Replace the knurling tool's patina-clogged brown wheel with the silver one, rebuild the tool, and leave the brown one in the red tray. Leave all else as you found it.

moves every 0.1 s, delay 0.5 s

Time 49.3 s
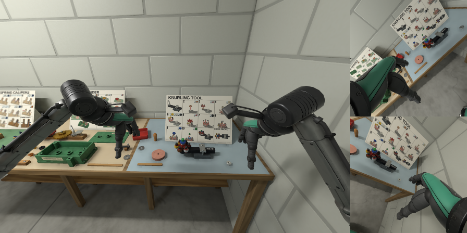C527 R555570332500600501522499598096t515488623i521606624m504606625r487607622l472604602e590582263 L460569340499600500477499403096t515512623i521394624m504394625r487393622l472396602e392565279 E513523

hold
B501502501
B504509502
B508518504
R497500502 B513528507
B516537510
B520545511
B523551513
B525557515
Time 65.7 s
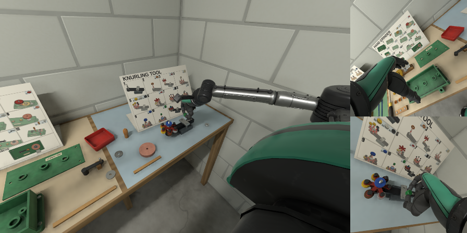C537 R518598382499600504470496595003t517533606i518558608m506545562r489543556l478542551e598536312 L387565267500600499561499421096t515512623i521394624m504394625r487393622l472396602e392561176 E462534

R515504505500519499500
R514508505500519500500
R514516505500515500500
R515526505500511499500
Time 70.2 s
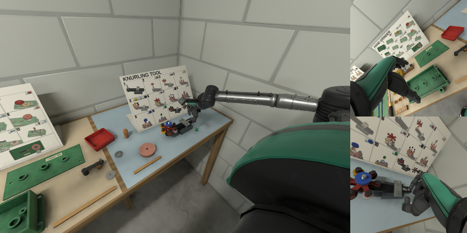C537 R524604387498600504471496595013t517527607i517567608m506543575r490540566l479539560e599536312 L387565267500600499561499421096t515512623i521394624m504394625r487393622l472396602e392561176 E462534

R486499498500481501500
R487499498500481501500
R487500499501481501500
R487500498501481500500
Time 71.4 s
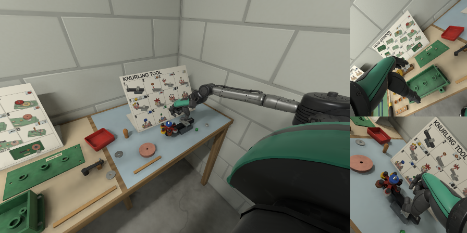C537 R507604384494600502410494544013t517527607i517567608m506543575r490540566l479539560e591545318 L387565267500600499561499421096t515512623i521394624m504394625r487393622l472396602e392561176 E462534

R487500498501481500500
R487499498500482500500
R489500499500485500500
R492500500500488500500
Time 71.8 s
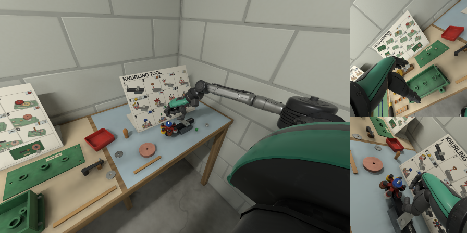C537 R502604384492600500402492517013t517527607i517567608m506543575r490540566l479539560e585549322 L387565267500600499561499421096t515512623i521394624m504394625r487393622l472396602e392561176 E462534

R496500499500493500500
hold
hold
hold
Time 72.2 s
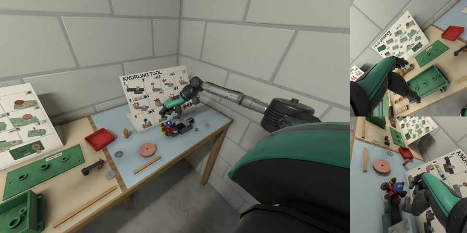C537 R496604383492600499401492491013t517527607i517567608m506543575r490540566l479539560e577553326 L387565267500600499561499421096t515512623i521394624m504394625r487393622l472396602e392561176 E462534

hold
R500507502
R501514502t500503500i500497500
R501516501t500505500i501495500
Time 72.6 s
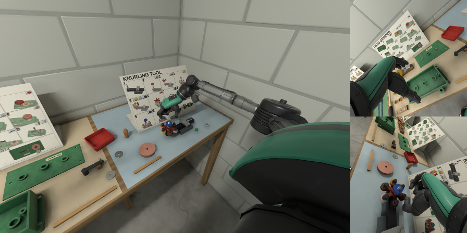C537 R495604383492600499402492483013t517527607i517567608m506543575r490540566l479539560e574554326 L387565267500600499561499421096t515512623i521394624m504394625r487393622l472396602e392561176 E462534

R500513500i501494500
R500508500i501494500
Ri500494500
Rt500501500i500494500
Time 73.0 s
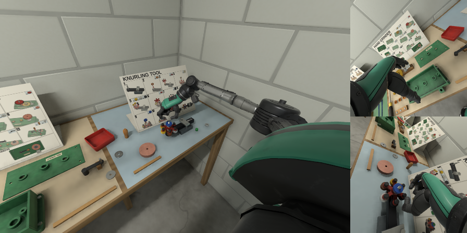C537 R495607383492600499402492483013t517527607i517567608m506543575r490540566l479539560e573555326 L387565267500600499561499421096t515512623i521394624m504394625r487393622l472396602e392561176 E462534

R500499500t500502500i500500499
Rt500504500i500501499
Rt501501499i501497498m500500499l500500499
R500500500t501501498i501494498m500500497r500500497l500500497
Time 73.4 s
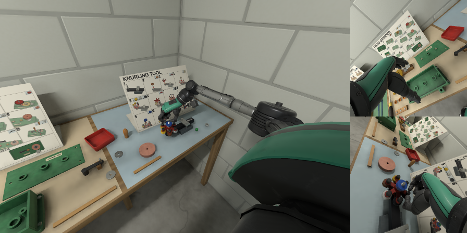C537 R495611383492600499402492483005t517532607i518560608m506543575r490540566l479539560e573556326 L387565267500600499561499421096t515512623i521394624m504394625r487393622l472396602e392561176 E462534

R500501500l501500497
R500502500t500502499m500500497r500500497
Rm500500497r500500497l501501498
R501502500m500500497l500500498
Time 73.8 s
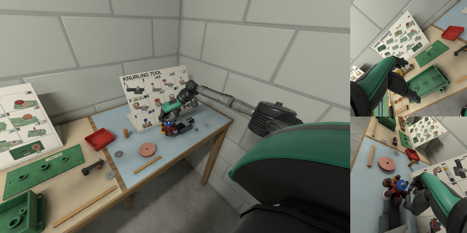C537 R495610383492600499402492483002t517534607i518559608m506543575r490540566l479539560e573556326 L387565267500600499561499421096t515512623i521394624m504394625r487393622l472396602e391561176 E462534

Rm500500497r500501498l500500498
Rm500500497r500501498l500501498
hold
Rt500503498i501495498
R500501499t500508496i502490495
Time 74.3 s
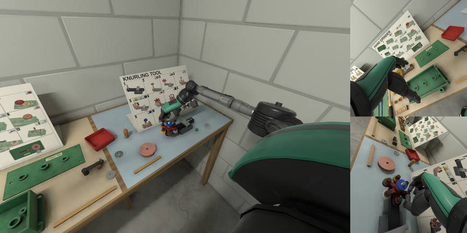C537 R495611384492600499402492483001t518534606i519557608m507543569r490540561l479539555e573557326 L387565267500600499561499421096t515512623i521394624m504394625r487393622l472396602e392561176 E462534

Rt501513493i503485492m500501499r499501499l500500499
Rt501514493i503484491m500501498r499501498l500501498
Rt501515492i503484490m500501498
R500499500m500501498r500501498
R500498500i503484490l500500499
R500495499
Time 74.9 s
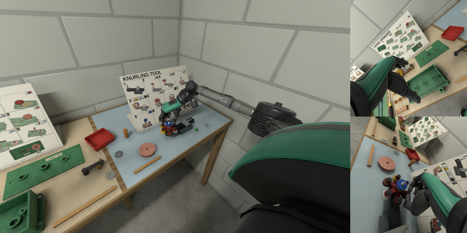C537 R495611384492600499402492483001t518534606i519557608m507543567r490541559l479541554e573557326 L387565267500600499561499421096t515512623i521394624m504394625r487393622l472396602e392561176 E462534

R501492499
R501489500
R500486500
R500483500t502517491i503483488m500500499r500501499
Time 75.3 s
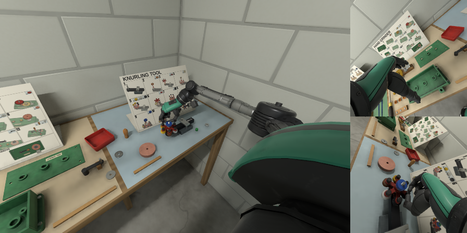C537 R495611384492600499402492483001t518534606i519557608m507545564r490542557l478542552e573557326 L387565267500600499561499421096t515512623i521394624m504394625r487393622l472396602e392561176 E462534

R500486499
R500491500
hold
hold
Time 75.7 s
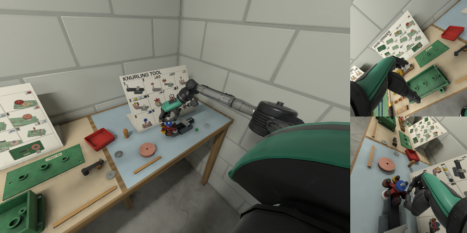C537 R495608383492600499402492483001t517534607i519556609m507545564r490543557l478541551e573555326 L387565267500600499561499421096t515512623i521394624m504394625r487393622l472396602e392561176 E462534

hold
R500487496t502515491i503484489
R501476492500501500500t502512493i502486491
R502477481500508500500t502510495i502488493
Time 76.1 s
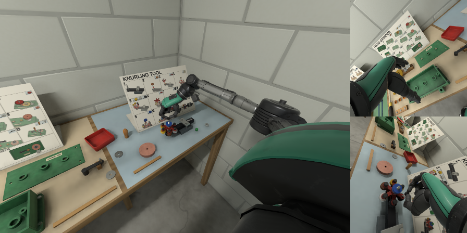C537 R495603383492600499402492483001t517534607i519556609m507545563r490543556l478541551e574554327 L387565267500600499561499421096t515512623i521394624m504394625r487393622l472396602e392561176 E462534

R503487469500514500500t501509496i502490494
R504494460500518500500t501508496
R504497456500518500500t501507496i502492494
R504500454500518500500t501507497i501492495
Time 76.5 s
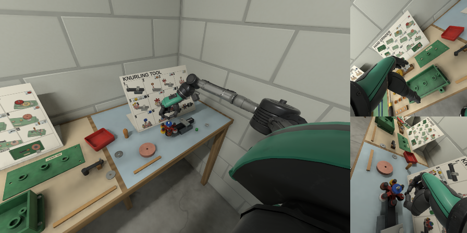C537 R495602383492600499402492483001t517534607i519556609m507545563r490543556l478541551e574554326 L387565267500600499561499421096t515512623i521394624m504394625r487393622l472396602e392561176 E462534

R503502455500518500500t500506497
R503506459499519500500i500493496
R502513466499517501500t501506497
R502528475499511501500
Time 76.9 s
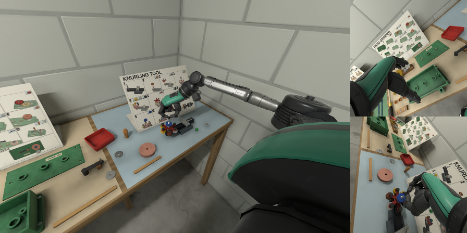C537 R496595370493600501400493503001t518534607i520555609m507545563r490543556l478541551e591544318 L387565267500600499561499421096t515512623i521394624m504394625r487393622l472396602e391561176 E462534

R501542483i501494496
R501551492
R500551497
R501543500
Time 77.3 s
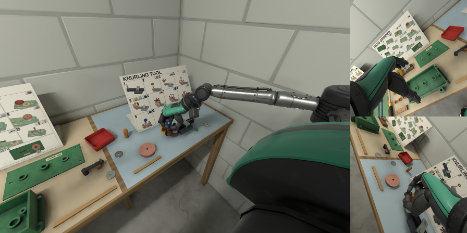C537 R498596354493600503404493526002t517533607i519555608m507545563r490543556l478541551e599535312 L387565267500600499561499421096t515512623i521394624m504394625r487393622l472396602e392561176 E462534

R501533500
R501522500
R500514499t500504498i500495498
R500506501t500501499i500498499
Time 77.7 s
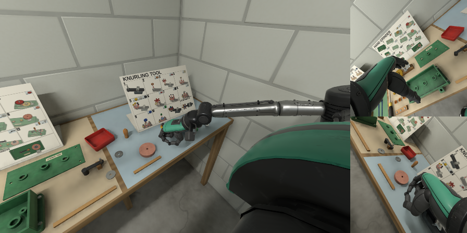C537 R498611347492600503407492535002t518533607i519555608m507545563r490543556l478541551e599536311 L387565267500600499561499421096t515512623i521394624m504394625r487393622l472396602e392561176 E462534

Rt500499500i500501500
R500502500t500498501
Rt500497501i500502500
Rt500497501i500503500
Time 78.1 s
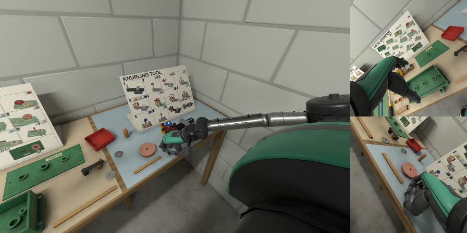C537 R499627346492600502406492534002t518533607i520555608m507545563r490543556l478541551e597543313 L387565267500600499561499421096t515512623i521394624m504394625r487393622l472396602e392561176 E462534

Rt500494500i499508500m500499502r500499501l500499501
Rt500492499i499511499m500499505r500500503l500499504
Rt499496499i498508499m500500506r500499504l500499503
Rt500500499m500500506r500497505l501499506
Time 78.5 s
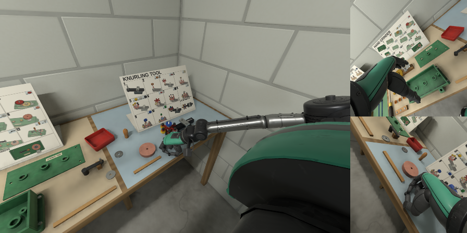C537 R498627347492600503407492535003t518532607i519556608m507545563r490543556l478541551e596543314 L387565267500600499561499421096t515512623i521394624m504394625r487393622l472396602e392561176 E462534

Ri499500500m500500506r500498506l501499504
Rt500502500m500499505l501499504
Rr500500502
Rr500500502
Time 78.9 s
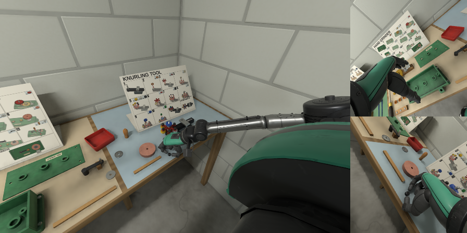C537 R499628346492600503407492535015t518525607i518566608m507544566r490543558l478540553e596544313 L387565267500600499561499421096t515512623i521394624m504394625r487393622l472396602e392561176 E462534

hold
R500498500
R500487500
R500474500
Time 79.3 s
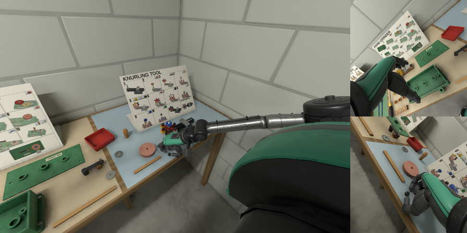C537 R499628346492600503406492535014t517527606i517567607m507544574r490541564l479539559e596544313 L387565267500600499561499421096t515512623i521394624m504394625r487393622l472396602e392561176 E462534

R500460500
R500452500
R501450504
R501453510500502500500
R503466520500508500500
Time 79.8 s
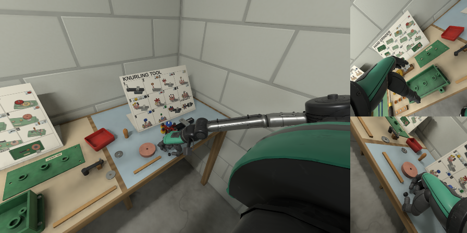C537 R499622346492600503407492535013t517527606i517567607m507543574r490540566l479539559e597541313 L387565267500600499561499421096t515512623i521394624m504394625r487393622l472396602e392561176 E462534

R504481527500514500500
R505493533500517500500
R506498538500518500500
R507499540500518500500
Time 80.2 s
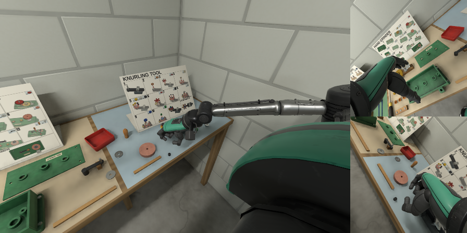C537 R499603348492600503407492536013t517527606i517567607m507543574r490540566l479539559e600533310 L387565267500600499561499421096t515512623i521394624m504394625r487393622l472396602e392561177 E462534

R507500540500518500500
R506502538501518500500
R505505535501517499500
R504512524501512499500
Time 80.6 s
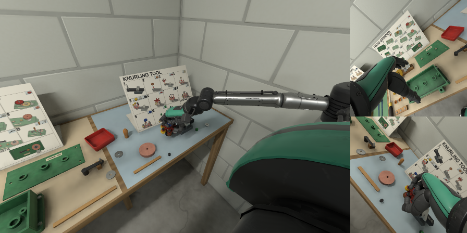C537 R501598361493600504417492555013t517527606i517567607m507543574r490540566l479539559e599534311 L387565267500600499561499421096t515512623i521394624m504394625r487393622l472396602e392561176 E462534

R503518513
R501515504
hold
hold
